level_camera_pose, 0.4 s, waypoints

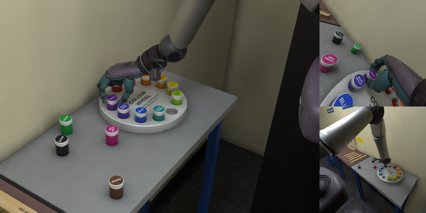R -101 697 1053, -25 97 2, -96 -25 9, 28, tips 14 24 124, 24 67 125, 6 67 125, -11 43 56, -22 42 51. Camera 1612, 3 56 83, 100 -5 0
R475674513475597502404475509028t500500500i500500500m500500500r500500500l500500500

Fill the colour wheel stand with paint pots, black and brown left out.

R475675513475597502404475509014t502508498i499496499m500496499l501500500
